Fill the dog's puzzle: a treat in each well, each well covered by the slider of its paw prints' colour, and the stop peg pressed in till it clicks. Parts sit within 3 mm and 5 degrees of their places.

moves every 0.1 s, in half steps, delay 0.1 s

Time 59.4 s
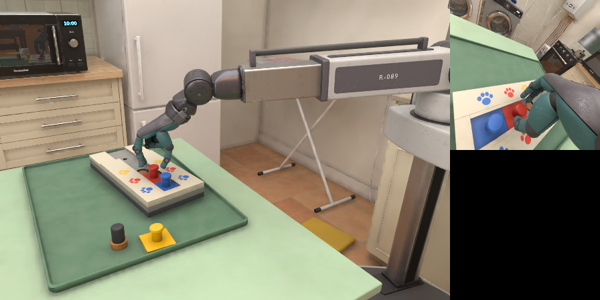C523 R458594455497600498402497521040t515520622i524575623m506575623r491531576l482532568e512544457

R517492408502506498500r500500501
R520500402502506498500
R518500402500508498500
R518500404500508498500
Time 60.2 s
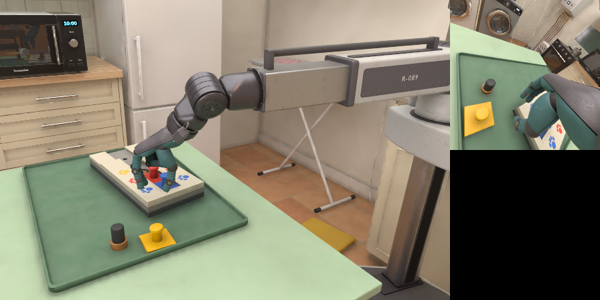C523 R466590418499600500405499530040t515520622i524575623m506575623r491531578l481532570e517540420

R512536440500506498500
R505540468500504498500
R500534492500502500500
R498518502500502500500
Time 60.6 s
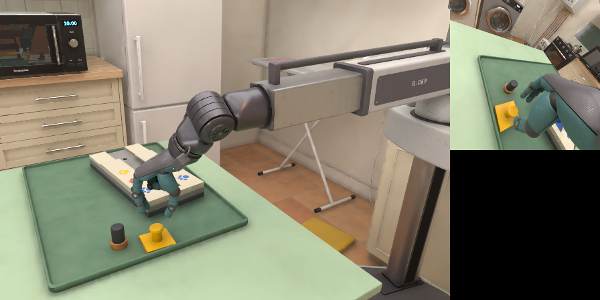C523 R469596402500600500406500535040t515520622i524575623m506575623r491531578l481532570e518545407

hold
hold
hold
R498518502
R498536502
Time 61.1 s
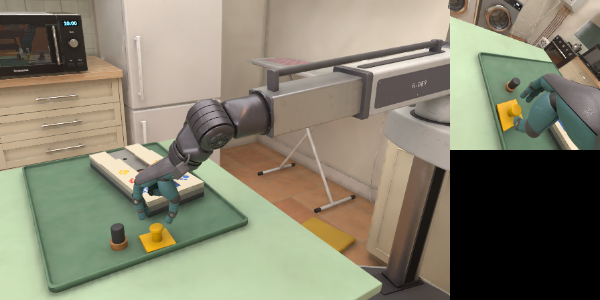C523 R469599402500600500407500536040t515520622i524575623m506575623r491531578l481532570e518547407

R496542501
R498536500
R500522502
hold
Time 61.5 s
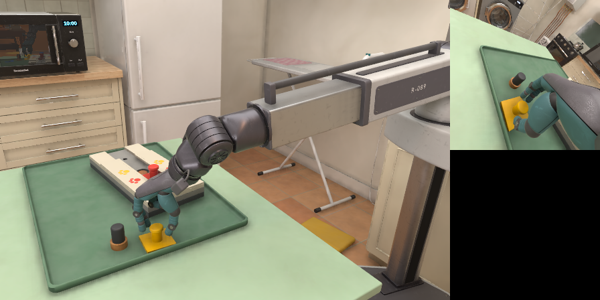C523 R469606402500600500407500536040t515520622i524575623m506575623r491531578l481532570e518554407

R498500500
R498500500
Rt500501500i500499500m500498500
Rt500505500i500495500m500494500
R498498502t500508500i500492500m500491500
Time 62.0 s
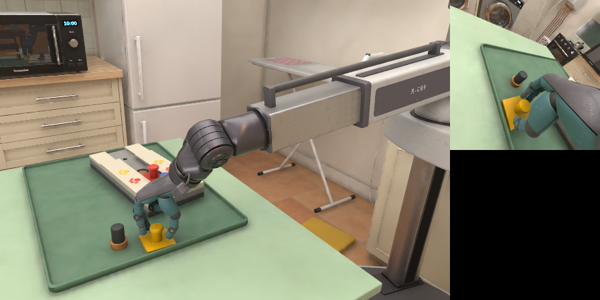C523 R469608402500600500407500536039t515521622i524575623m506574623r491531578l481532570e518555407

Rt500511500i500489500m500489500
Rt500510501i500489500m500489500
Rt500509501i500495500m500494500
Rt500499500m500499500
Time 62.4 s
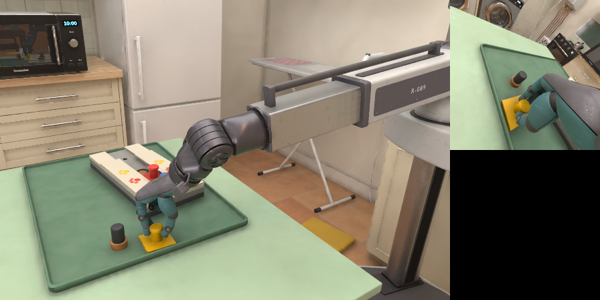C523 R469608402500600500407500536019t515530622i524565623m506563623r491531578l481532570e518555407

Rt501508496i499495499m500497498r500500498l501500499
Rt503516492i498491498m500492496r500499496l502499496
Rt503522490i498488497m500490495
Rt503520492r500499496l502500496
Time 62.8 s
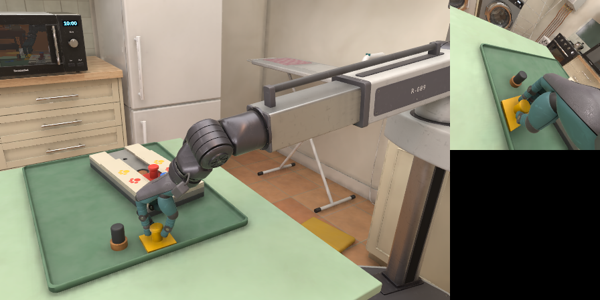C523 R469608402500600500407500536015t515531621i524563623m506561622r491531576l482531568e518555407

Rt503521492i498488497m499490496r500499496l502500496
Rr500499496l501500496
R498496500r500499496l501499496
R497482505m500492497r500499496l500499496
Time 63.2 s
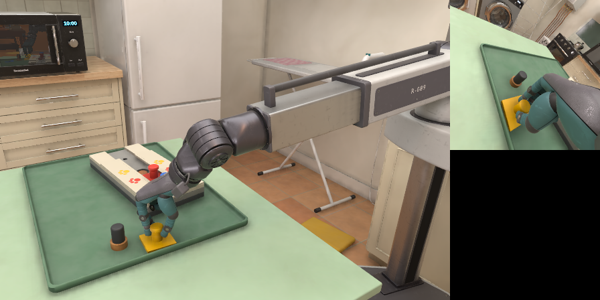C523 R469608402500600500407500536014t515531621i524562623m505560622r492529572l484531562e518555407

R493466514500498500500t503522491r500499496l500500496
R485448534r500499496
R475436555498496500500r500499496
R466434571500494500500
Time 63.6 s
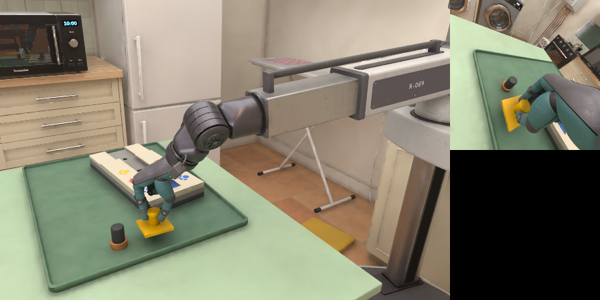C523 R467599407500600500406500535015t515531621i524562623m506560622r492528568l483531558e517549410

R462444580500494500500r500500497l500500499
R458462589500496500500
R455478596500496500500
R454492598500496500500
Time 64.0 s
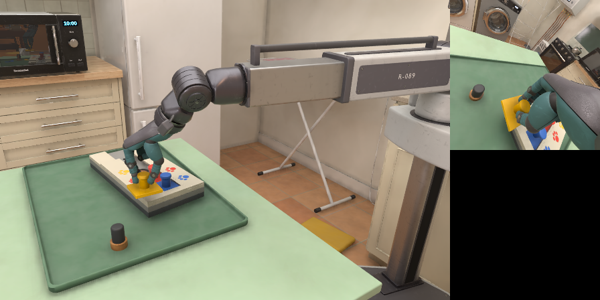C523 R458588426500600500405500531015t515531621i524562623m506560622r492528565l483531557e510539426

R454498600500494500500r500501498
R452500600500494500500
R454500598500496502500
R454500598500496502500
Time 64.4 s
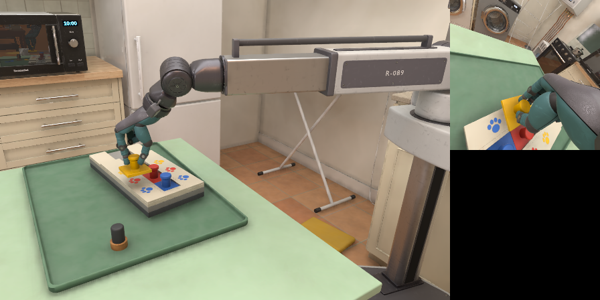C523 R448588448500600500404501527015t515531621i524562623m506560622r492529565l483531556e501538445

R454500600500496500500
R454500600500496500500
R456500598500494502500
R455506596500494502500
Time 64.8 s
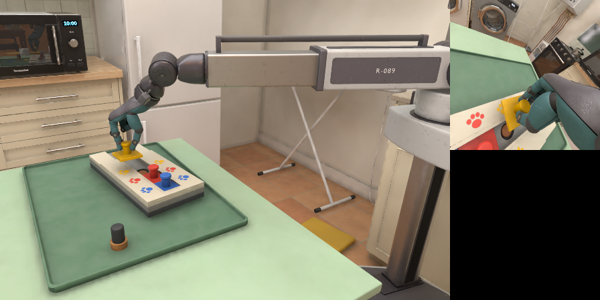C523 R438588469500600500403500523014t515531621i524562623m506560622r492529564l483531556e491538465

R455514596500496500500
R458524589502496500500
R464532579502496502500
R473530557500496502500
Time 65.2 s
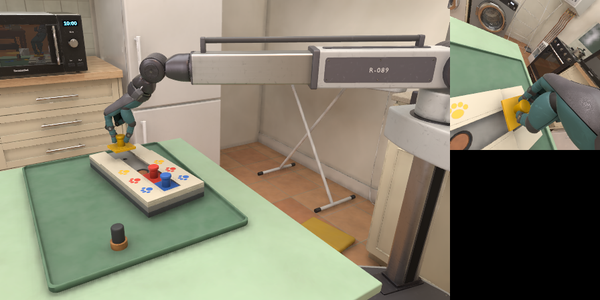C523 R429592490500600500402500520014t515531621i524562623m506560622r492529564l483531556e482540484

R483522536
R493510514
hold
R500500500
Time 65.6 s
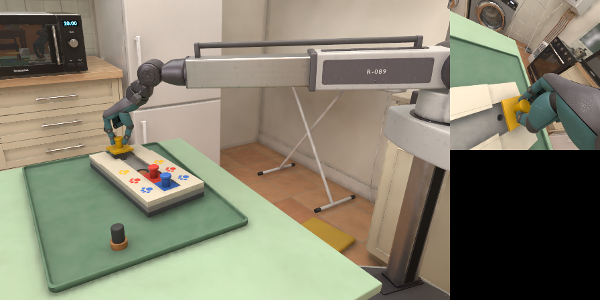C523 R425595496500600500402500518014t515531621i524562623m506560622r492529564l483531556e478545492

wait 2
R502506498499498506500
R503512495496498511500
R503514497496500511500
R502510502497502507500
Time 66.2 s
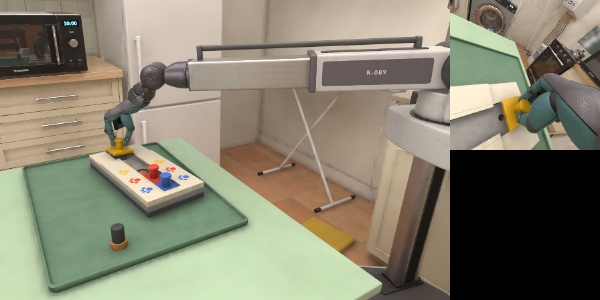C523 R426597496496600499402496517014t515531621i524562623m506560622r492529564l483531556e480547492

R505506503
R507504503502500498500
R504504499505500493500
R501506494506500490500
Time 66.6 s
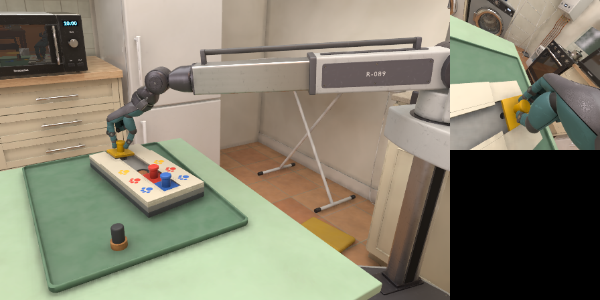C523 R427599497493600498402494518014t515532621i524562623m506560622r492529564l483531556e482549493

R498508492507500492500
R498508492505500495500
hold
R500502498
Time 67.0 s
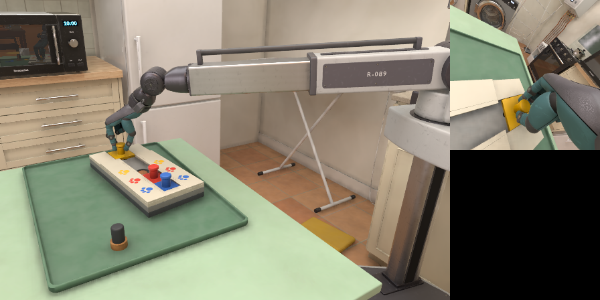C523 R427600495499600502402498518014t515532621i524562623m506560622r492529564l483531556e480549490

hold
hold
R508502490
R518500478
R531500463
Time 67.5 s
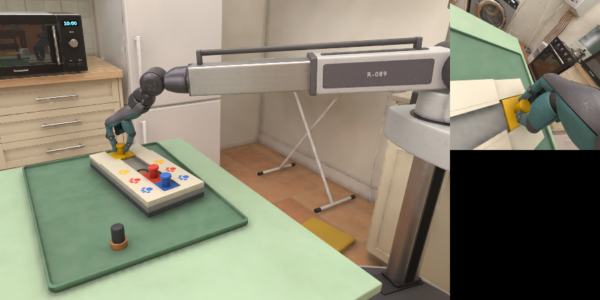C523 R427600494499600503402498518014t515532621i524562623m506560622r492529564l483531556e480549489

R542500450
R554500437
R560500428
R557500430
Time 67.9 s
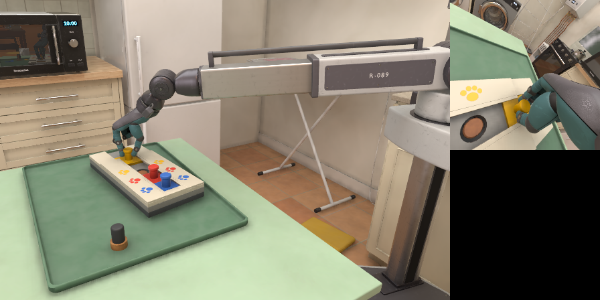C523 R436600484499600503402498518014t515532621i524562623m506560622r492529564l483531556e490549480

R547502443
R532502460
R520500477
R510500488
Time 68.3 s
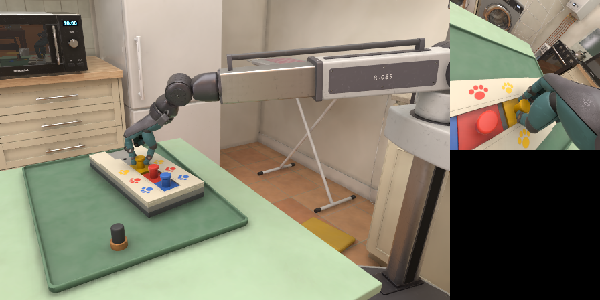C523 R447600471498600503402498518014t515532621i524562623m506560622r492529564l483531556e500549469

hold
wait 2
Rt501511497i499494499m500496499
Rt500501500i500501500m500501500r500500501
Rt500499500r500500501
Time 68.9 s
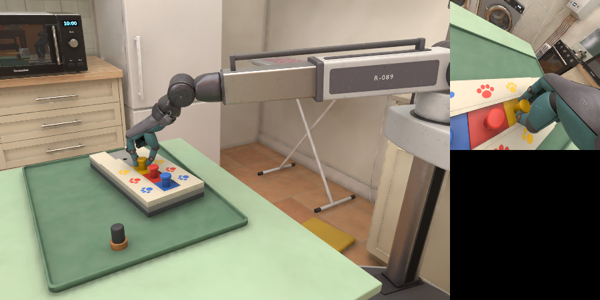C523 R448600470499600503402498518014t515531621i524562623m506560622r492529564l483531556e501549468

Ri500501500r500500499
Rt500500499m500501500r500500499
Rt500499500i500501500
Rt500495500i500505500m500506500r500500501
Rt500491500i499510499m500510500r500500503l500500502
Rt500491500i499510499m500511500r499502509l500500508
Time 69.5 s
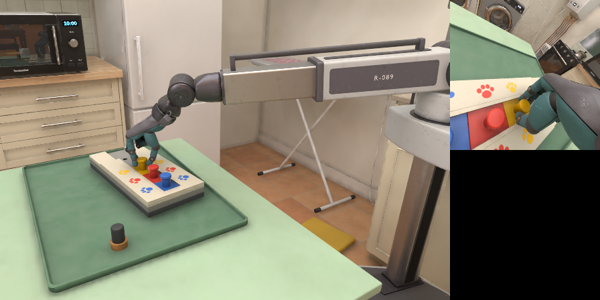C523 R448600470499600502402498518021t515528621i524566623m506563623r492529565l483531557e501549468

Rt500495500i500506499l500500509
Ri500502500r499501506l499501509
R498494500t500499500i500501500m500502500r500501504
R500478498m500502500r500501503l500502505
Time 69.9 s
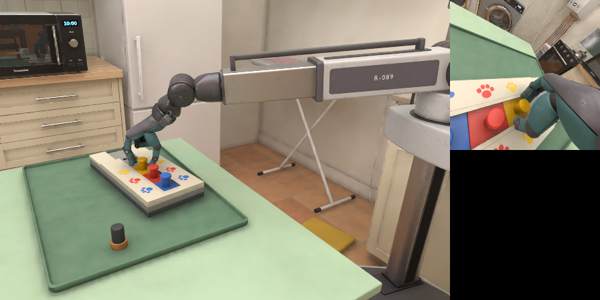C523 R448600470499600502402498518039t515520621i524575623m506574623r491530574l483531565e501549468

R500464490r500501503l500501502
R500460461l500501502
R499462431l500500502
R502478405500498498500
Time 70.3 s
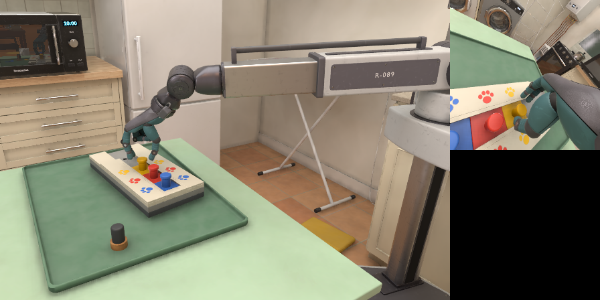C523 R448594466499600502402498518040t515520621i524575623m506576623r491531578l482532569e501543465

R502492395
R501498391
R503500391498500500500
R503500393
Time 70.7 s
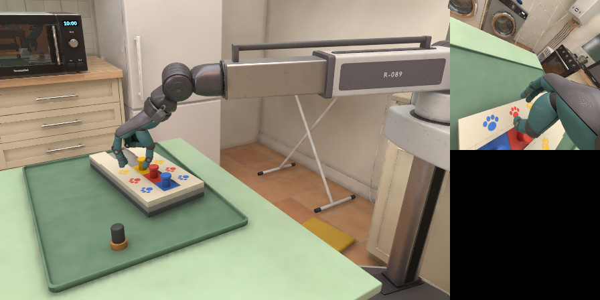C523 R449591447499600502402499517041t515520621i524576623m506576623r491531578l482532570e501541446

R503500391498500498500
R501502391
R501506393
R503514399
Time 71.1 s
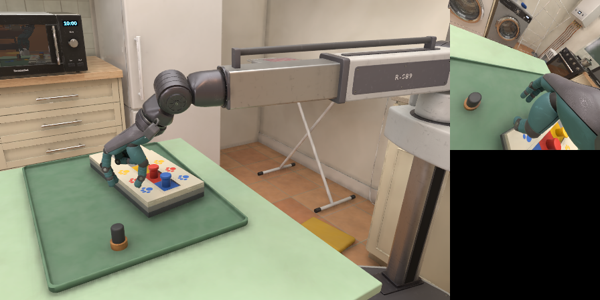C523 R449591420500600501402499518041t515520621i524576623m506576623r491531578l482532570e501541425

R501522412498500498500
R501528440
R500526469
R500516490
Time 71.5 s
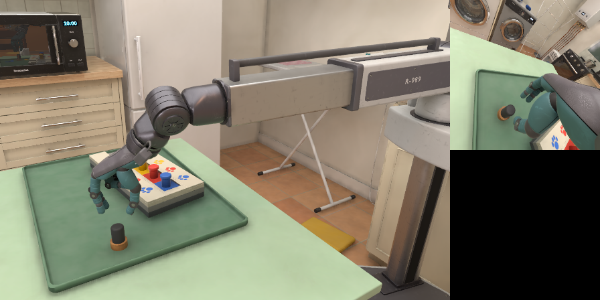C523 R450595401500600501402500518041t515520621i524576623m506576623r491531578l482532570e500544409

hold
hold
hold
hold
R498516502
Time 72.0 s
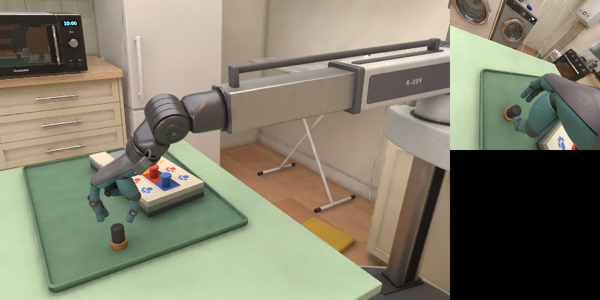C523 R450597399500600500402500518041t515520621i524576623m506576623r491531578l482532570e500546408

R498534502
R498538502
R500534502
R500520502
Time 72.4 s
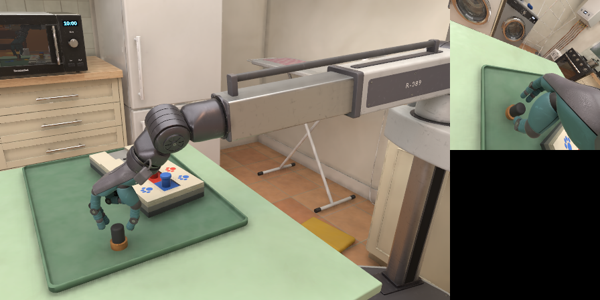C523 R450603399500600500402500518041t515520621i524576623m506576623r491531578l482532570e500551408

hold
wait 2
Rt500503500i500498500m500497500
Rt500506500i500494500m500493500
Rt500509500i500491500m500490500
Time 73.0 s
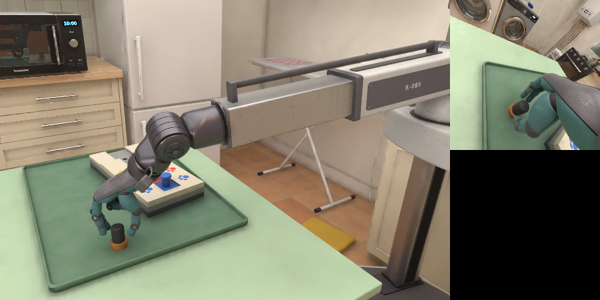C523 R450605399500600500402500518040t515520621i524575623m506575623r491531578l482532570e500553408

Rt500510500i500490500m500489500
Rt500510501i500491500m500489500
Rt500508501i500492500m500495500
Rt501504499i500499500m500497499r500500499
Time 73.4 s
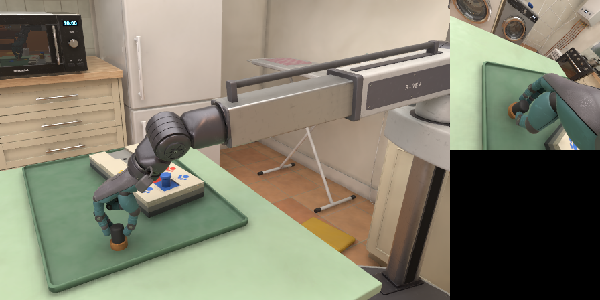C523 R450605399500600500402500518020t515529622i524565623m506564623r491531578l482532570e500553408

R500500500t503517492i498494498m500492495r500499496l501500498
Rt504529485i497487496m499485492l502499496
R498500500t504531484i497484495m499483492r500499496
Rt504531485i498481494m499481492r500499496l502499496
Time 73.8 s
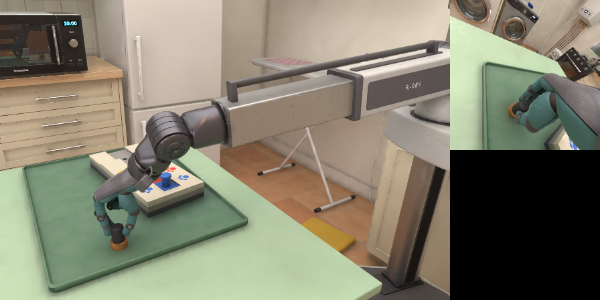C523 R450605399500600500402500518018t515531622i524565623m506564623r491531577l482532569e500553408

Rr500499496l501499496
R498496502t503530486r500499496l501499496
R498482502t503530485r500499496l501499496
R498466509m501483492r500499496l501500497
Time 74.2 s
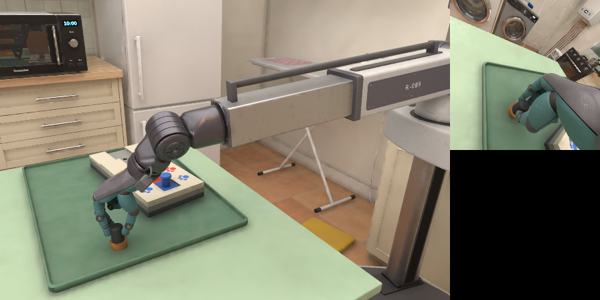C523 R450605399500600500402500518016t516532621i524564623m505562623r492530572l483530563e500553408

R493448532
R488442560t503531485r500499496l500501498
R483454581
R478472597i496483495r500500496l500501498
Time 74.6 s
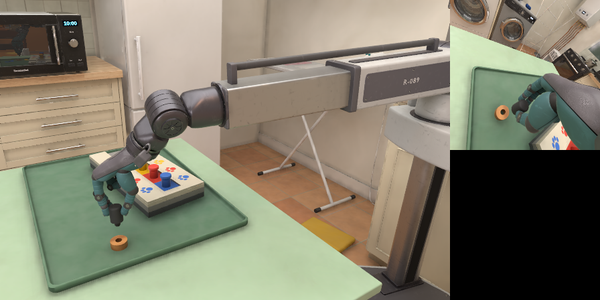C523 R449595406500600500402500518017t515531622i525564623m508562623r492529569l484530560e499544414

R476486606
R476496606
R478500605r500500497
R478500605
